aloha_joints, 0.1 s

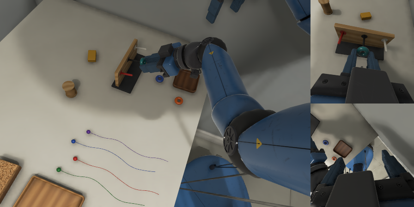R joints -5 13 100 0 -113 5, 501 -178 218, 0 0 -100, 0 -100 0, 94. L joints -38 13 59 -54 -65 93, 543 59 74, 64 43 -64, 56 -83 0, 29. Torso joints 832. Camera 201 350 633, 33 -36 -87, -58 -81 12
[-0.666, 0.230, 1.024, -0.937, -1.132, 1.627, 0.30, -0.090, 0.224, 1.751, 0.000, -1.975, 0.090, 1.00, 0.832]

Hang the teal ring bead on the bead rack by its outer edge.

[-0.642, 0.245, 0.991, -0.944, -1.104, 1.628, 0.00, -0.090, 0.224, 1.752, 0.000, -1.975, 0.090, 1.00, 0.832]
